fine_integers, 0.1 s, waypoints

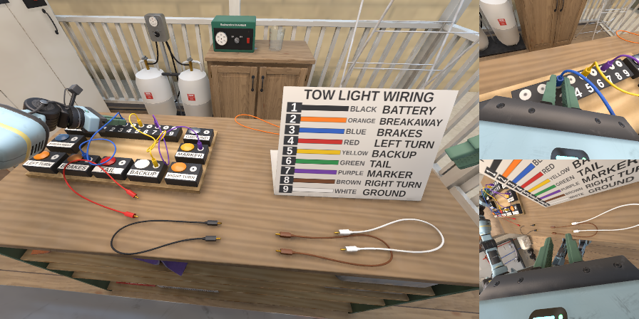R 424 -342 1120, 10 58 -81, 3 -82 -58, 26. L 716 491 932, 70 -44 -57, -54 -84 0, 13. Base. Head 5 47. Camera 177 7 1347, 68 6 -73, 8 -100 0
42376,-34187,111978,-25231,-21,-1391,2553,71584,49102,93229,24688,-7221,13032,1251,0,0,0,835,8224

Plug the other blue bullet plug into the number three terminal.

42383,-34131,111901,-25232,-20,-1385,2553,71561,49124,93228,24687,-7217,13035,2209,-81,29,2,835,8224
